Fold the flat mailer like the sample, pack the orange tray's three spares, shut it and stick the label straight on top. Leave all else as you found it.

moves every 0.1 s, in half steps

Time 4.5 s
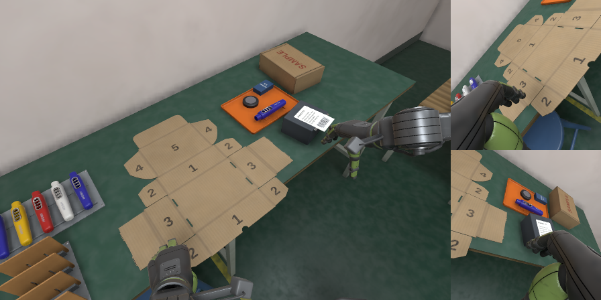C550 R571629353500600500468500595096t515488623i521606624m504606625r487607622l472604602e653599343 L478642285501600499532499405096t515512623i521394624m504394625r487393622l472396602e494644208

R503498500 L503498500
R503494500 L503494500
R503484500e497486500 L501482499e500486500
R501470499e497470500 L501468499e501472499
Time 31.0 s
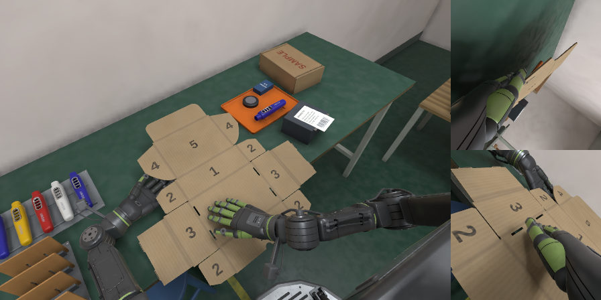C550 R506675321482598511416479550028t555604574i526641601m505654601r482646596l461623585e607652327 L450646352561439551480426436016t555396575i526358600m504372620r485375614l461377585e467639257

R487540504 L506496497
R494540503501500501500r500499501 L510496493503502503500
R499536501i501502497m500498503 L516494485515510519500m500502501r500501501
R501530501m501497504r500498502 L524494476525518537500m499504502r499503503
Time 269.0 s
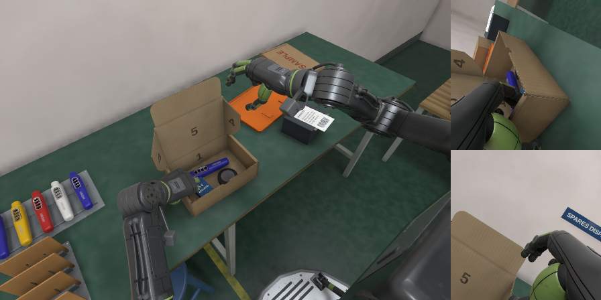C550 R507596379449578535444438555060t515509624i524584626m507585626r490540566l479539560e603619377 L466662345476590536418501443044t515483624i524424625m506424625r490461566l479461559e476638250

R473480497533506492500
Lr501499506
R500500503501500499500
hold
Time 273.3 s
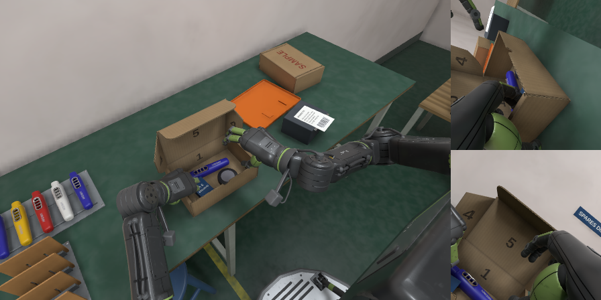C550 R505630360452577543443436551060t515509624i524584626m506584625r490540566l479539560e604635365 L466662344476590535418501443044t515483624i524423625m506423625r490460566l479461559e476638250

R532494535478484488500 L505452482t500515500i500485500m500484500
R549490550467476482500t500494500 L507420472495496491500i500487500r500500504
R557486548463474480500 L503412465494490481500r500500499
R559488544463474480500 L496434460487482468500r500500498
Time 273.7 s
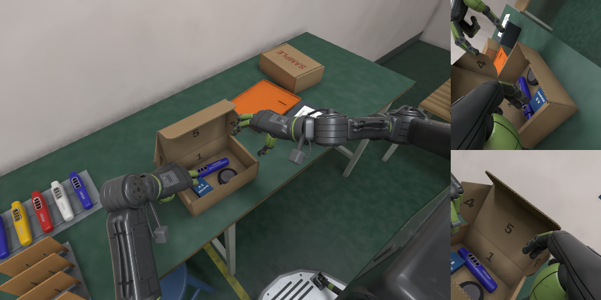C550 R514629368457588519428454552075t515502625i524592626m506592625r490540566l479539560e619626375 L466649339482593531420504441073t515497624i524409625m506408625r490460572l479461559e471634248

R556490544463474480500e583424538 L485458460484474455500
R553490546463474480500 L475474461483472448500r500500498
R550490546461474481500 L473478462481470447500r500500498
R542490546462476488500 L473480462480470445500r500500498
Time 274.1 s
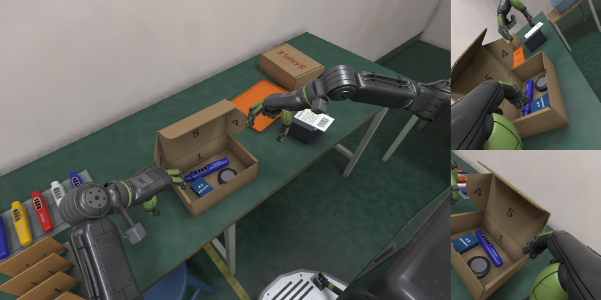C550 R527627378471594483412482545075t515502624i524592626m506592625r490540566l479539560e634610381 L462642329517597516442523422074t515498624i524408625m506408625r490460569l479461559e469631247

R526490546465478500500 L475480461480470445500r500500498
R505490547467480514500 L469480466484470447500r500500498
R487492548469484526500 L460478477487470447500r500500498
R476494551470488533500 L448476491494470446500
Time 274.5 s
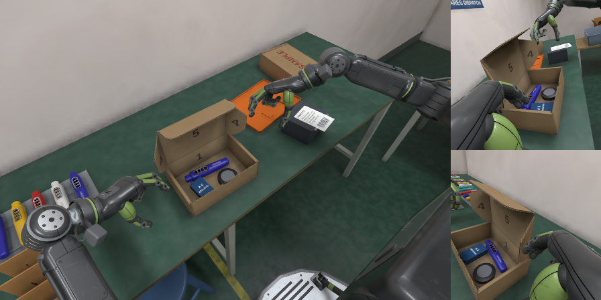C550 R527625388464583457409479537075t515502624i524592626m506592625r490540566l479539560e637609380 L455637323552585513473531409074t515498624i524408625m506408625r490460567l479461559e468630245

R472492553470488538500 L437472509501468448500
R471492551470488538500 L438468527506468451500
R471494551471488537500 L447464546509474457500
R467494544473488536500 L463464566514482462500
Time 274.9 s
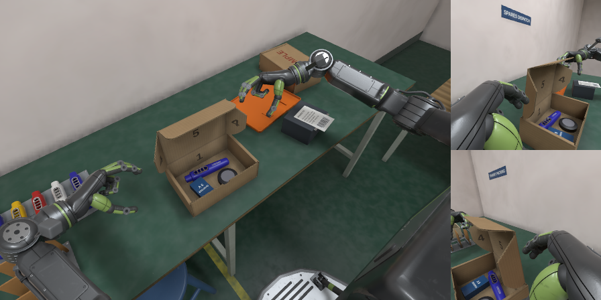C550 R519622400449558437414462535075t515502624i524592626m506592625r490540566l479539560e625619378 L443629332574560530506539408075t515498624i524408625m506408625r490460567l479461559e466627252

R463494531473490533500 L482464587520486468500
R456496508479492525500 L509470592517496477500
R447498478 L539478587509508486500
R456496470500500503500 L545486561506510495500
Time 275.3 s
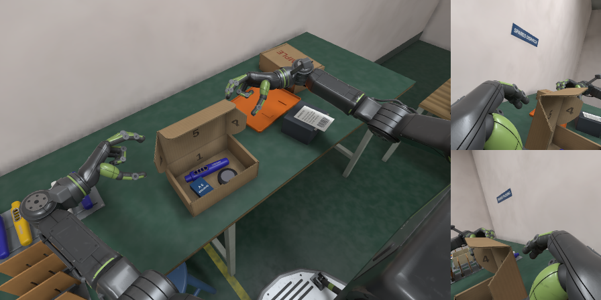C550 R509621400445543428419454536075t515502624i524592626m506592625r490540566l479539560e610623376 L447623351583544535512546412074t515498624i524408625m506408625r490460567l479461559e467621269

R481496482 L526494525
L508498503
hold
R501498499
hold
L503496497
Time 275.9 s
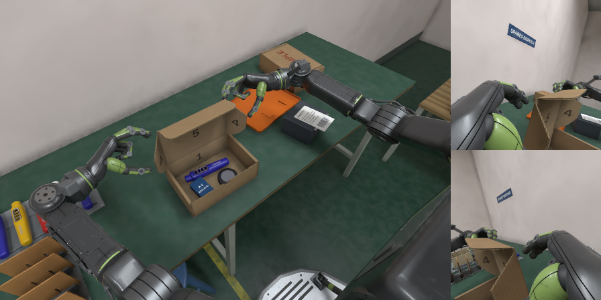C550 R507621399444543429419454536075t515502624i524592626m506592625r490540566l479539560e609624376 L448623353583544535512547413074t515498624i524408625m506408625r490460567l479461559e469621271

R504496496 L503494494
R504494496 L505496493
hold
hold
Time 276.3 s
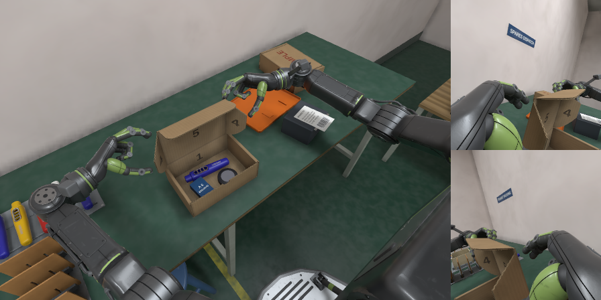C550 R508620398444543429419454536075t515502624i524592626m506592625r490540566l479539560e609624376 L449623352583544535512547413074t515498624i524408625m506408625r490460567l479461559e469622270

hold
R485498487 L515496511500504500500
R467498473 L529496525500508500500
R462498467 L537498529
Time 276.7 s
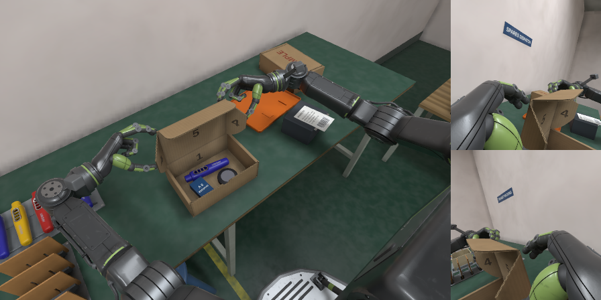C550 R503620395445543429419454536075t515502624i524592626m506592625r490540566l479539560e607624375 L452623356584544532509547412075t515498624i524408625m506408625r490460567l479461559e469622273

R463498466 L537498526
R463498466e480500496 L539498522
R466498466 L537496520
R481496479 L525498512
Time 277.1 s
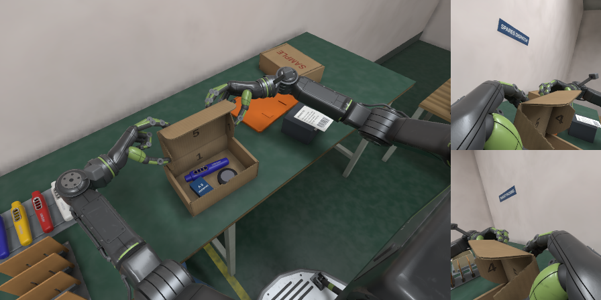C550 R495620388445543429419454536075t514501624i524592626m506592625r490540566l479539560e603625374 L460623360584544532509547412075t515499624i524408625m506408625r490460567l479461559e473625274

Rt501501500 L511498503500500500500
R501498499 Lt500499501
hold
R503498497i500496500m500494500 Lt500498501i500506500m500506500
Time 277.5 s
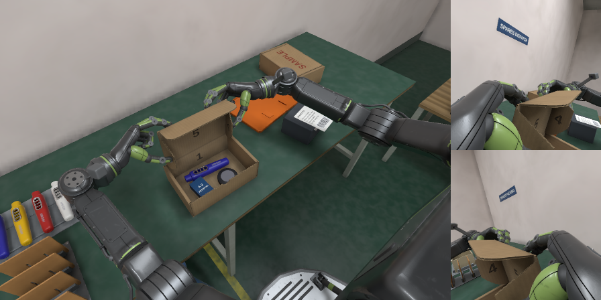C550 R495621388445543429419454536075t515501624i524592626m506592625r490540566l479539560e603625374 L460623361584544532509547412075t515498625i524408625m506408625r490460567l479461559e474626274

R508498490i500490500m500488500 L508498490t500501500i500512500m500512500
R515498484i500490500m500488500 L514500482i500512500m500512500
R519500480i500490500m500495500 L515502475i500499500m500499500
R521504478i500496500m500495500 L515504475t501491501i500497500m500498500r500500498l500500499
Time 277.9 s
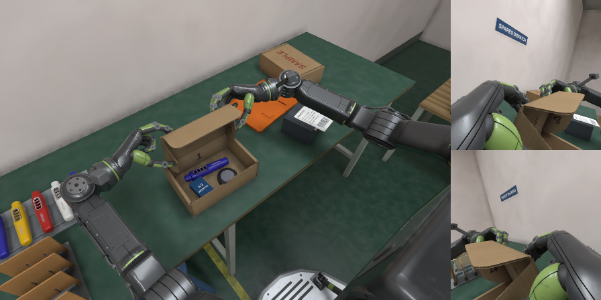C550 R498621385444543429419454536063t515502624i524580626m506580625r490540566l479539560e607627373 L463623357584544532509547412068t515499625i524415626m506416626r490460566l479461559e475629271

R521508478t500502501i500500499m500499500 L514508474t500490500i500502500m500500499
R521514481t500509500i500498499m500496499r500500499l500500499 L514512474r500500497l500500498
R521518481r500500498l500501498 L512516475
R522520483i500496500 L511522476t501496500i499506500m500504500
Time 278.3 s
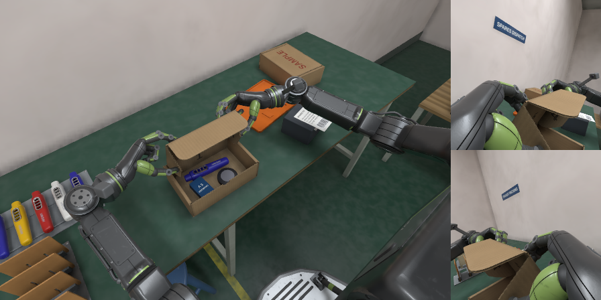C550 R502624381444543429419454536055t515509624i524580625m506577625r490540565l478539559e612630371 L465627352584544532509547412058t515490625i524416626m506418625r490460564l479461557e477634266

R521524484t501505500i499493500m500496500r500500498l501500498 L511526476t501495500i499506500m500504500
R519526485t500506500m500495500 L509526478i500506500m500504500
R519528488t500506500i499494500m500495500 L508528479t500495500i500506500m500504500
R517528489500498500500t500506500i500495500m500494500 L505526482t500495499i500506499m500504500
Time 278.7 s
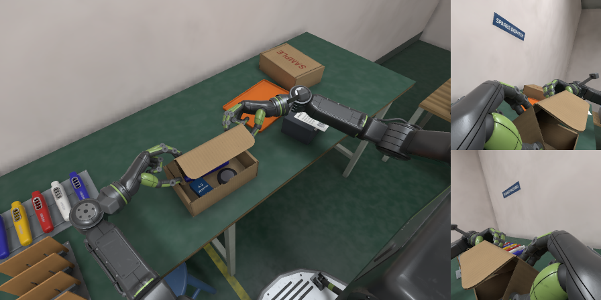C550 R505630378444543429419454536047t515513624i523575625m506575625r490540563l479539557e616633368 L466632348584544532509547412049t515486625i524421626m506422625r490460563l479461557e479638262

R512518492t501505500i500495500m500493499 L503516489t500495499i500506499m500505500
Rt501505500i500496500m500493499r500501499 Lt500495499i500505499m500505499
Rt501505500i500496500m499492499l500501499 Lt500495500i500504500m500505500
Rt500506499m499492498r500501498 Li500503500m500505500r500499499l500499499
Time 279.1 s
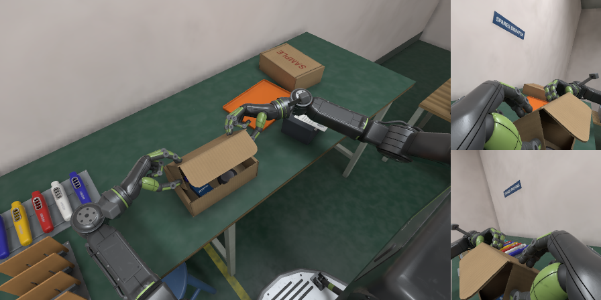C550 R506632378445543429419454535039t515517624i523570625m507572626r490541563l479540557e617634367 L467634346584544532509547412038t515481624i524428625m506427625r490460563l479461557e480639261

Ri500496499m499492498l500501498 Lt501495500i500503500m500505500
Ri500496499r500500497l500500498 Lt501495499i500504500m500505499r500499498l500499498
Rt500501500i500497500l500500498 Lr500500497
Rt501499500i500500501m500495499 Lt500499500
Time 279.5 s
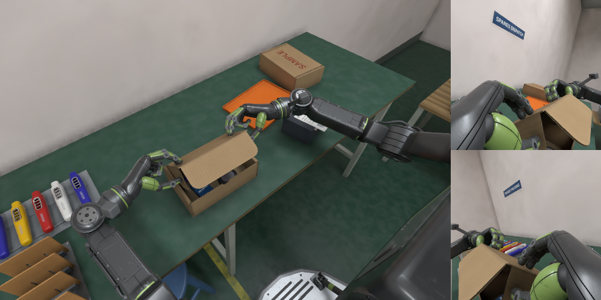C550 R506632378445543428419454535034t515519624i524567625m506570625r490541560l479540554e617634367 L467634346584544532509547412031t515477623i524432625m506430625r490459561l478460555e480639261

Ri500501500 Lt500499500m500503500
Rt501499500i500502500r500500501l500500501
Rt501499500i500501500m500497499r500500502 Lt500499500r500500501
Rt500499500r500500503l501500502 Lt500500501l501501501
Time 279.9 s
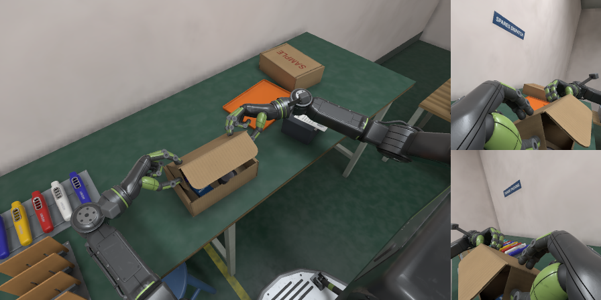C550 R506632378445543428418454535037t515517624i524569625m507570626r490541561l478540555e617634367 L467634346584544532509547412031t515478624i524432625m507431625r490459561l478460555e480639261

R503498500503500497500t500498500l501499502 L486488491499500501500t500502501i500498501m500499500r500500502
R503496500509500489500r500500502 L456472473498498504500t500509501i500489502m500491501r500500502l500500502
R503492497514502482500l500500502e513466529 L454458461497488514500t500517500i500480501m500480501r500501503l500500503
R503492497514502482500r500500501e513464529 L485452457493478528500t500518500i500479500m500479500r500501503
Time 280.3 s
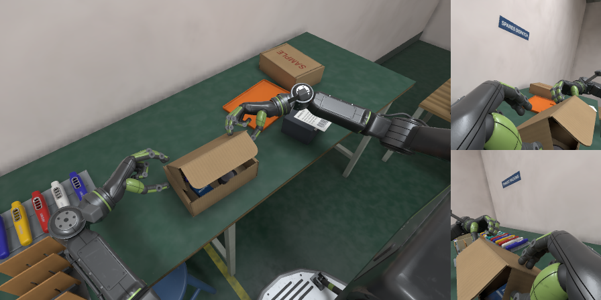C550 R507632378449553432415459533039t515515624i524569625m507570625r490541563l479539557e619631371 L459629341579551535510546412056t515489625i524418627m507418626r490460563l479460558e476636258

R503494497512500484500m499498500l500500501 L515452460490470536500i500486499r500500502
R504494499512500484500r500500501 L534450466491464541500r500500502l500500501
R504494499514500482500 L549450474491462543500
R504496499512500481500 L570458496487462548500l500501501
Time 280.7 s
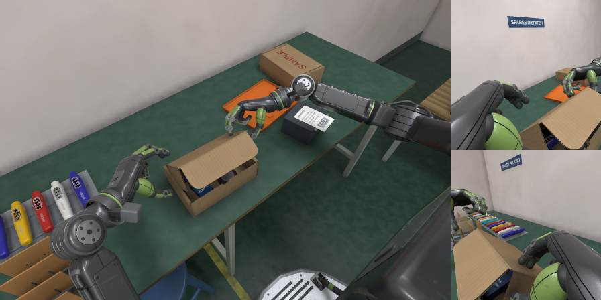C550 R507631378455563437411466530040t515515624i524569625m506572626r491541564l479539558e620624376 L464621335552572547519543412075t515498625i524408626m507408625r490460566l479460559e477639241

R503496497514500479500m500496499 L588470522485464552500
R501496499514500482500 L599478543485464552500
R503496500509500486500 L600482553486464550500
R503496500506500492500 L588488555489468545500
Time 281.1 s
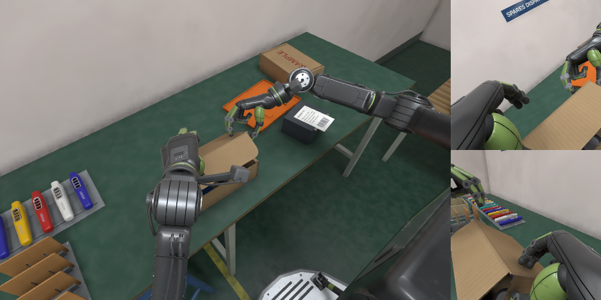C550 R507631378464574443407476527040t515515624i524569625m507572626r491541564l479539558e619618379 L482617343508589545526542413075t515498625i524408626m507408625r490460566l478461560e475638248

R503496500504500496500 L570494556491472538500
R503498497 L546504553493480525500
L520514552498490513500
L503516538498498504500
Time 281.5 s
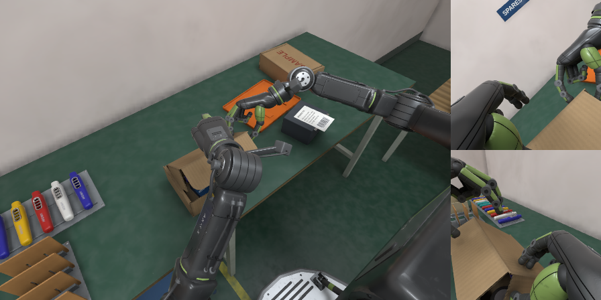C550 R508631378465576444407477527040t515515624i524569625m507571626r491541564l479539558e619617380 L492619356483590540530543415075t515498625i524408626m507408625r490460566l478461560e480637266

L498508515
hold
hold
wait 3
L497500497
